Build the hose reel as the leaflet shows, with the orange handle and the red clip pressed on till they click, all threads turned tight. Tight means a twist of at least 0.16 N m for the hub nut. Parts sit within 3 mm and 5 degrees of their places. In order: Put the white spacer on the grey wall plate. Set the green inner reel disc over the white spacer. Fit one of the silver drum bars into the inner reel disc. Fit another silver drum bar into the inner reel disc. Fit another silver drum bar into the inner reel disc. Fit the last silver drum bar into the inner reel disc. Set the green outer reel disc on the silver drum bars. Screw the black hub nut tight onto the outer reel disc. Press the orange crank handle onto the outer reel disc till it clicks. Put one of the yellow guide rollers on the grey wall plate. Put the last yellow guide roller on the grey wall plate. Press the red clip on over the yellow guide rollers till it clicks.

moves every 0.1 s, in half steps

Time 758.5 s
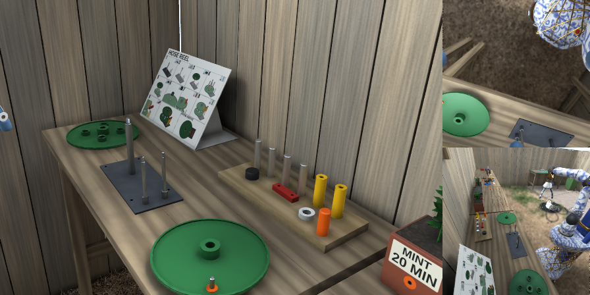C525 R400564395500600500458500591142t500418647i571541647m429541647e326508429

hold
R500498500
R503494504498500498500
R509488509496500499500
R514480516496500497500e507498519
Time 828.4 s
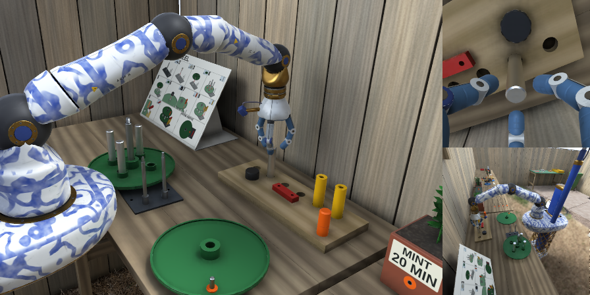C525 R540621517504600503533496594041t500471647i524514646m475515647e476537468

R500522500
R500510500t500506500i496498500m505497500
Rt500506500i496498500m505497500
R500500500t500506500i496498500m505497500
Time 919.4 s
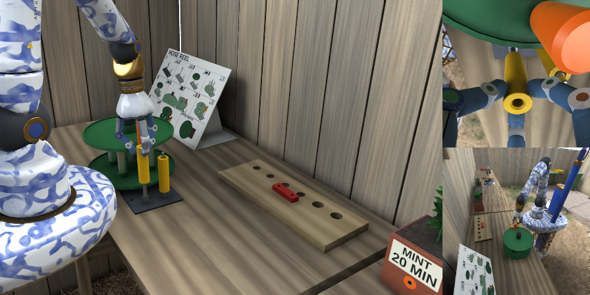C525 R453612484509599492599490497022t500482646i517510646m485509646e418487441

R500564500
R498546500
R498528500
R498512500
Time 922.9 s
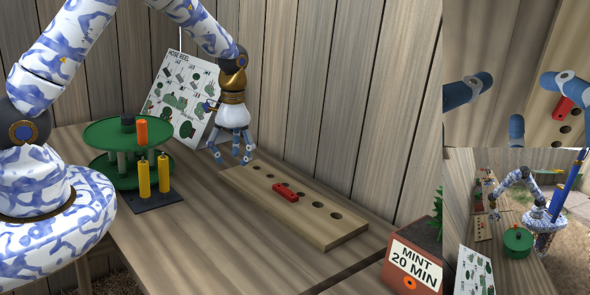C525 R513617489502600497594499533054t500465647i530518647m470518647e456506455

R598538509502482500500
R596540509502484500500
R594544510502484502500
R588546508502484502500
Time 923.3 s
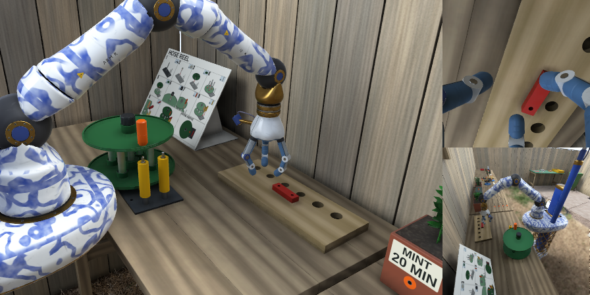C525 R535626491499600498589501545054t500465647i530518647m470518647e473523457

R580544507502486500500
R560538508502488500500
R537532505
R517518504502498498500
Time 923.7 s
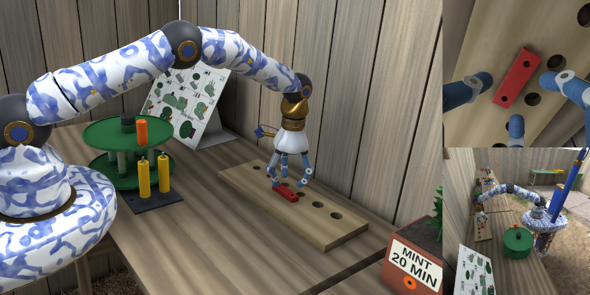C525 R548634492498600499585502553054t500465647i530518647m470518647e482540458

hold
R500500500
R500500500
hold
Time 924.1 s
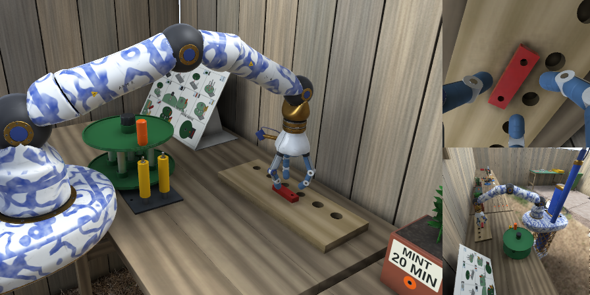C525 R549635492499600500585501553054t500465647i530518647m470518647e482540458

R500508502500498500500
R500518502
R500526500
R500526500502500498500t500503500i497498500m503498500
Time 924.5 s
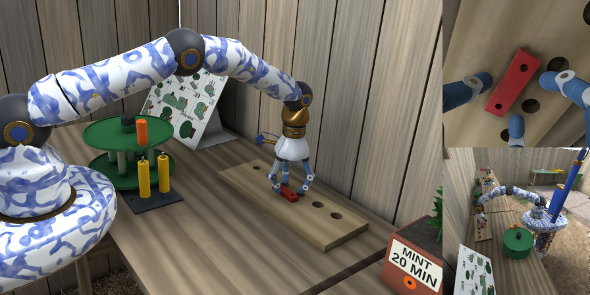C525 R549639492499600500584501554054t500465647i530518647m470518647e483543458

R502522500t500505500i495497500m505497500
R500516500t500505500m505497500
R500508500t500505500i495497500m505497500
Rt500505500i495497500m505497500
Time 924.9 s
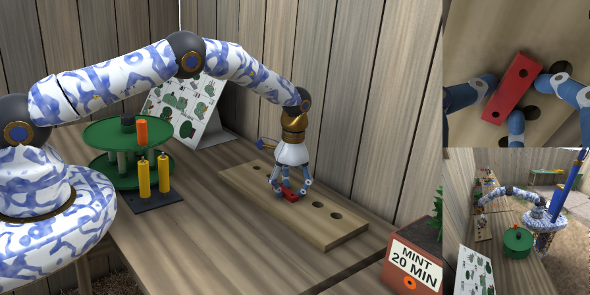C525 R549642492500600501584500554043t500470647i526515647m475515647e483544459

Rt500505500i495497500m505497500
Rt500505500i495497500m505497500
Rt500505500i495497500m505497500
Rt500500499i495497500m501499500
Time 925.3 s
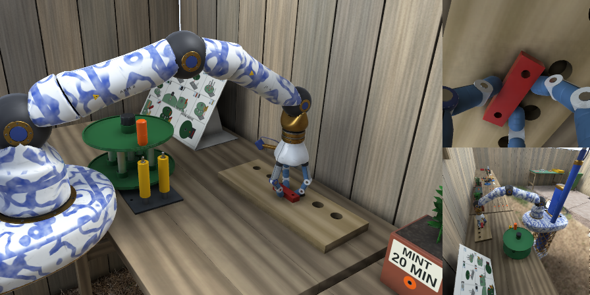C525 R549642492500600501584500554032t500475647i521512648m480512648e483544458

Rt500499499i494496499m500499499
Rt500505498i495497497m506496497
Rt500511497i493495496m510494496
Rt500514496i491494495m513492495
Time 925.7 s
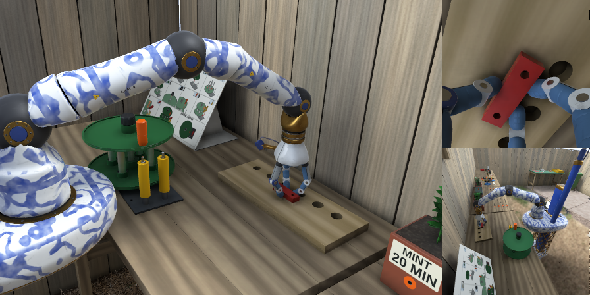C525 R549642492500600501584500554027t500476647i517511646m484511646e483544458

Ri492493496m509492496
Rt500511496i493492496
Rm505491496
Ri495492496
hold
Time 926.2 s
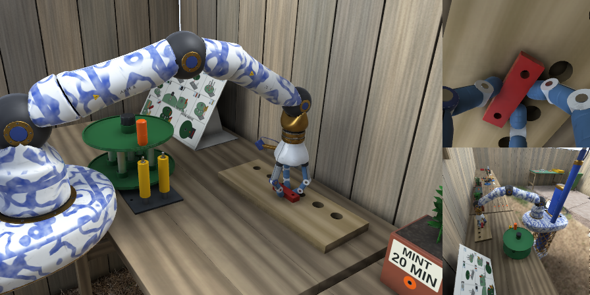C525 R549642492500600501584500554025t500476647i515511645m486511646e483544459

Ri495491497m504490496
R500498500
R496482499500498500500
R488464500500494500500i497492497
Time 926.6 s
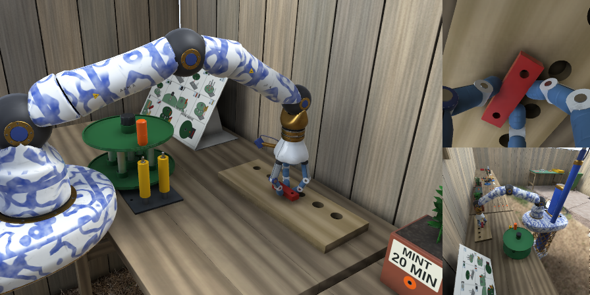C525 R548640492500600501584500555025t500475647i515510646m485510645e483543458

R467448498500484500500i492494496m509494496
R447442497498474500500
R433446497498468500500
R429452497500466500500i494493496m506492496
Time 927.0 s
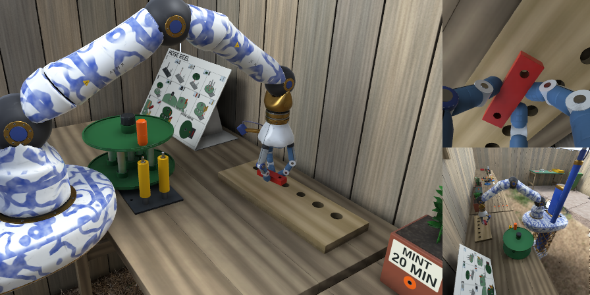C525 R536628492501600500571499570023t500475647i513511645m488511645e476527456

R427458498498464502500
R427462498498462502500
R427464498498464502500
R427466496498464500500
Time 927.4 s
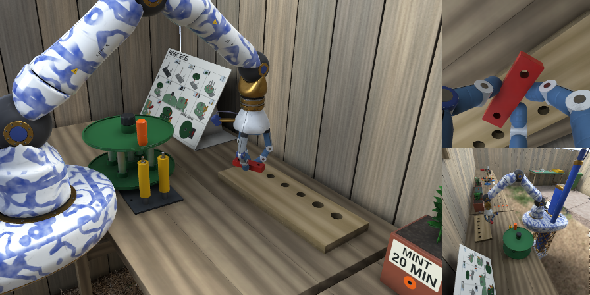C525 R520620491501600500549500587022t500475647i513510645m488511645e466513452

R427468498498464500500i496493497m504492497
R427470498498464502500
R427472498498464502500
R429474497498464502500
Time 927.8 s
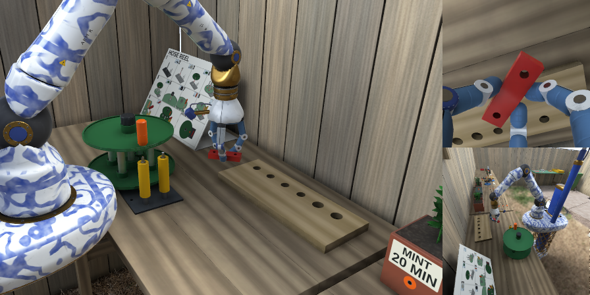C525 R506614491502600499526500597022t500475647i513510645m488510645e455502448

R427476498496464503500i496492497m504491496
R427476498496464503500
R427478498498464502500i494494496m506493496
R429480495498466502500
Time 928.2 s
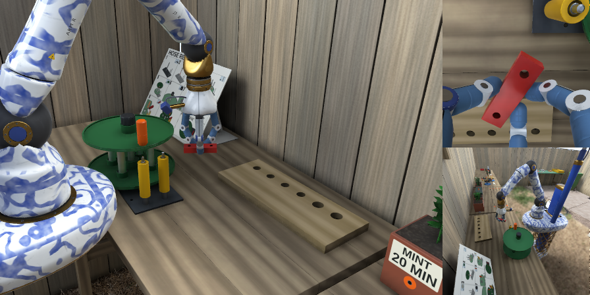C525 R490609490502600498498502600022t500475647i513510645m488510645e445495444

R429482497498464500500
R429484499498464500500
R427486498498464502500
R429490497498466502500
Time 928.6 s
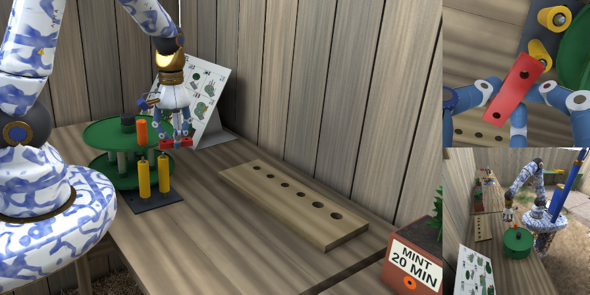C525 R473605490502600498470503595022t500475647i512510644m488510645e433490441

R431498497498468502500
R437506498498468502500
R453514498498476502500
R471522498498486502500
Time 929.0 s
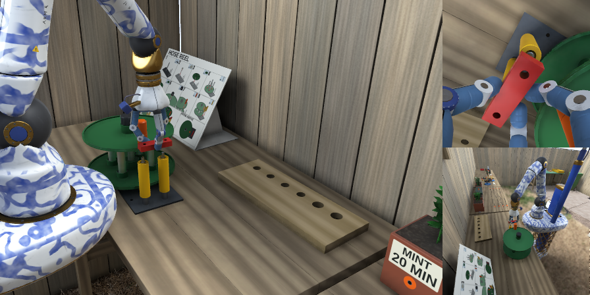C525 R460606489503600497450504586022t500475647i512510644m488510645e427489440

R486516500
hold
R500500500500500500500
hold
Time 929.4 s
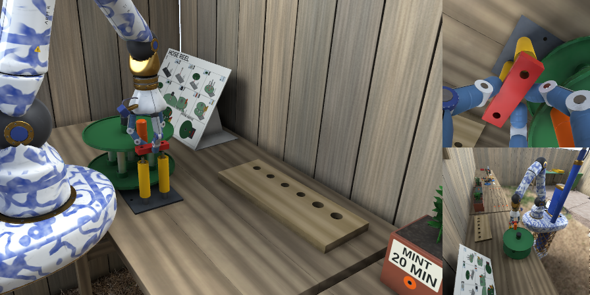C525 R458608489502600497447504585022t500475647i512510644m488510645e427489440

R502500502
R501508504500500498500
R499516504497500496500
R499518504
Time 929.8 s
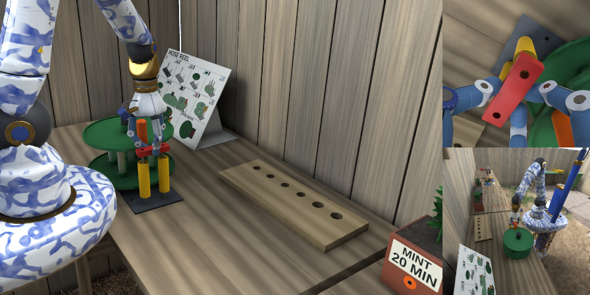C525 R458610489503600496447505585022t500475647i512510644m488510645e429489442

R500518502
R500518500
R500516500
hold
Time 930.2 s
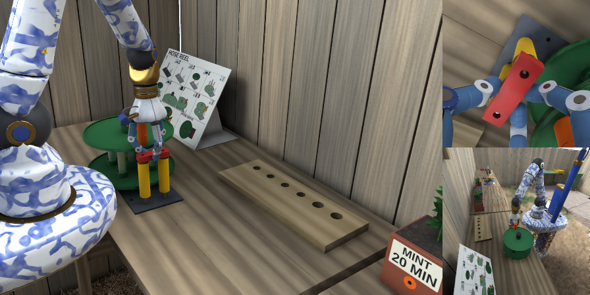C525 R458615490504600495447506585022t500475647i512510644m488510645e432491444

R500502500
hold
hold
Rt500519492i487489491m515488490
Rt500529484i476482480m525482479
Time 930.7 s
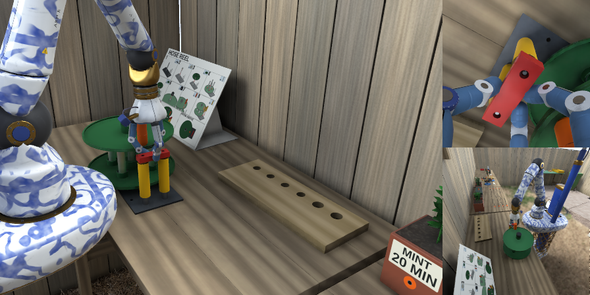C525 R458615490504600495447506585017t500475647i508510642m492510643e432491444

Rt500533481i473480477m527480475
R500502500t500535480i479480481m521480480
R500506500t500534480i478481479m523480478
R500512500
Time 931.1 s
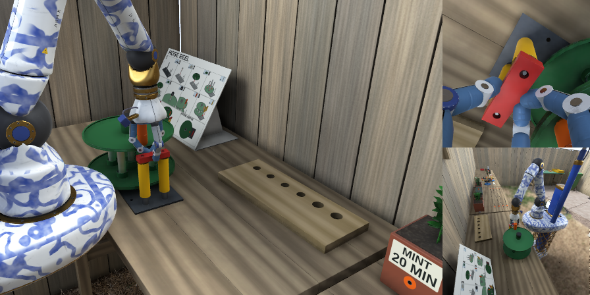C525 R458615490504600495447506585015t500476647i505510641m495510641e432491444

R500518500t500533481
R500524500
R500528500m522480479
R500530502
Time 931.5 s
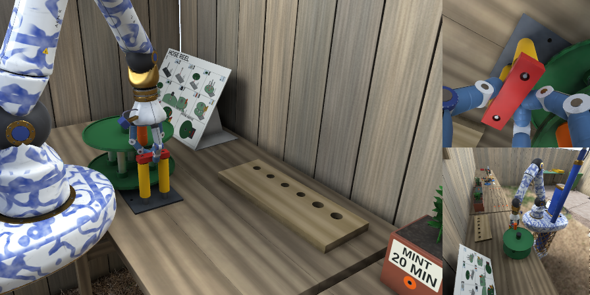C525 R458616489505600495447506585015t500477646i505510640m495510641e433491445

Ri479480481
R500520502
R500510500
R500500500
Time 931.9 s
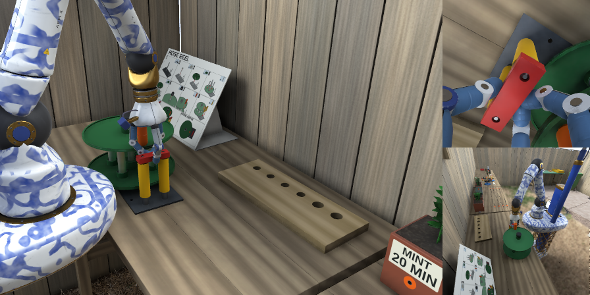C525 R458617489505600495448507585014t500476646i505509640m495509641e433491445

R500494500
R500488502
R500486502i479481480
hold
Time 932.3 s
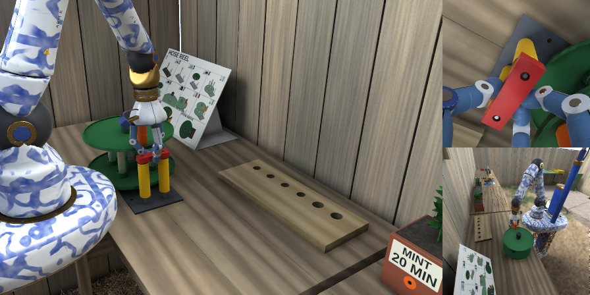C525 R458616489504600495447506585014t500477646i505510642m495510642e433491444

Ri478480479
hold
Rm523480478
R500490502
R500492502t500526487i482486485m518485484
Rt500509497i494494496m507494496
R500490502t500499500i500501500m499500500
Ri501501500m499501500
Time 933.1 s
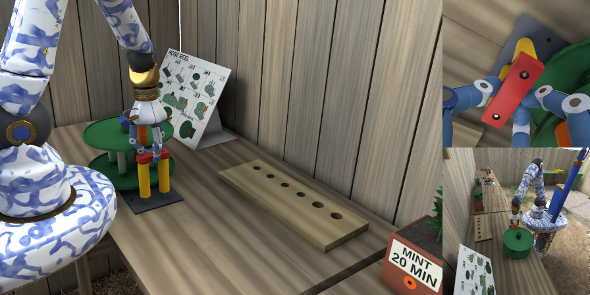C525 R458615490504600496447506585017t500474647i506510643m494510643e433491444

Rt500499499i501501500m499501500
Rt500499499i501501499m499501499
Rt500496499i507503500m493503500
Rt500490500i515505503m484505503
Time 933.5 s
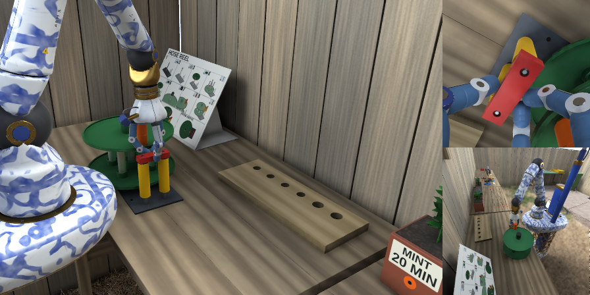C525 R458615490504600496447506585023t500472646i509512642m491512643e432491444

Rt500492500i517504503m483504503
Rt500497500i513503503m487503503
Rt500503500i508501502m492501501
Rm496501501
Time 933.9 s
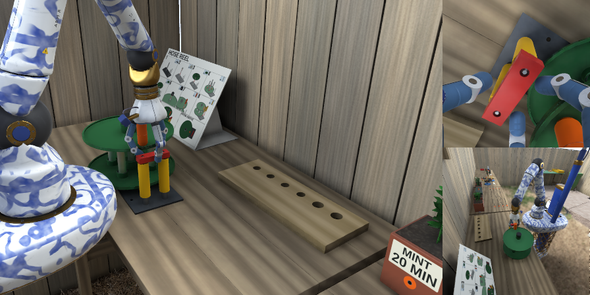C525 R458615490504600495447506585047t500465646i525516646m474516646e432491444

hold
Ri501500500
Rm499500500
R500498500
R500484500
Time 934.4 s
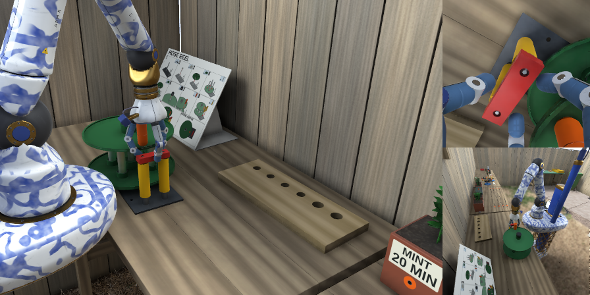C525 R458614490504600495447506585048t500468646i527516646m472516646e432491444

R500468498i501500500
R503448492
R510434485t500497500i503502500m497501500
R523432465t500491500i508505500m493504500
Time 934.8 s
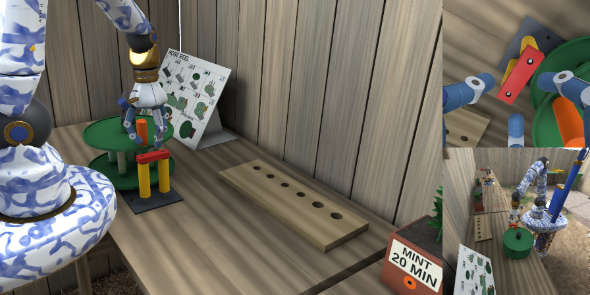C525 R460602487504600496447506585052t500466646i529517647m471517646e424488438

R534440449t500486500i512507500m488507500
R537454445t500484500i514508500m485509500
R533470447t500483500i515509500m484509500
R527480460t500483500i516509500m484509500
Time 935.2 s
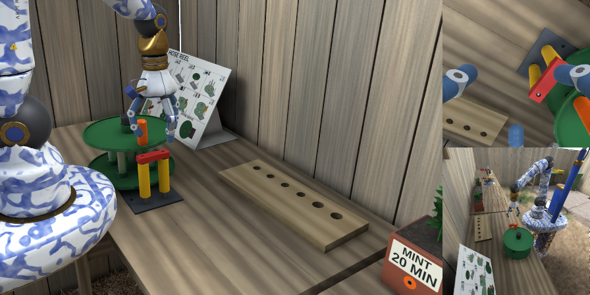C525 R467593475504600496447505585091t500446647i546526647m454527647e414486433

R517486474t500482500i516510500m484509500
R508492487t500482500i516509500m484509500
Rt500484500i516509499m484509499
Rt500489500i513507499m488507499
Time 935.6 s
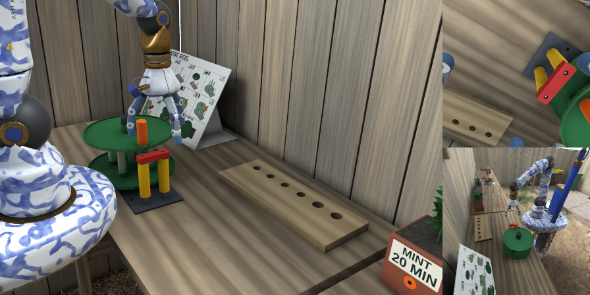C525 R469591473504600496447505585137t500423647i566538647m434538647e412486432

Rt500492500
Rt500496500i503502500m497502500
hold
hold
R500498500
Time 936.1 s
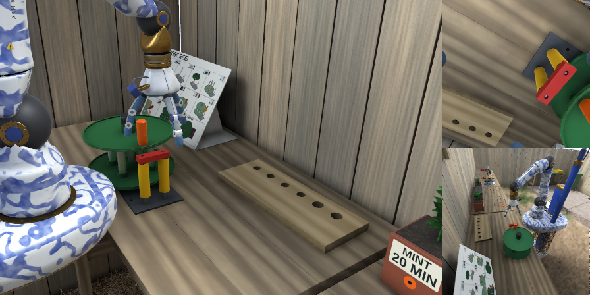C525 R469592473504600496447506585142t500418647i571541646m429541646e412486432

hold
hold
hold
hold
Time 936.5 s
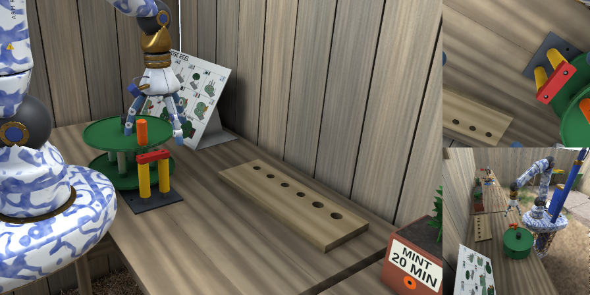C525 R469591473504600496447506585142t500418647i571541646m429541646e412486432

hold
hold
hold
hold
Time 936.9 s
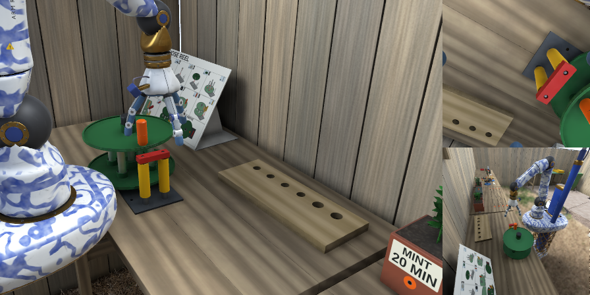C525 R469591473504600496447506585142t500418647i571541646m429541646e412486432

done
